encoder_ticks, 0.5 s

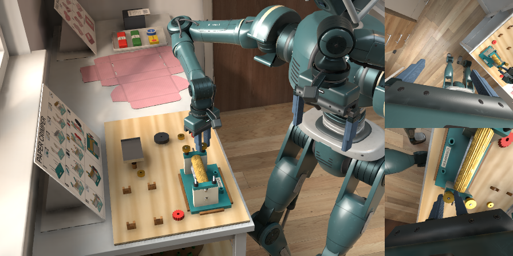R joints 70 70 -89 133 -108 82 -28, 313 -259 127, 0 -1 -100, 100 3 0, 24. L joints 138 44 -107 96 -55 104 -129, 405 217 478, 0 0 -100, 0 -100 0, 110. Torso joints 414. Base. Camera 1103 657 1065, -51 -63 -58, -75 66 -4
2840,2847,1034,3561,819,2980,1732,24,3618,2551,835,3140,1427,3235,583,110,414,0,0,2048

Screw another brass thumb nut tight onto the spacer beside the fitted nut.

2805,2850,1070,3562,818,2984,2452,13,3618,2552,834,3141,1426,3234,584,110,415,0,0,2048
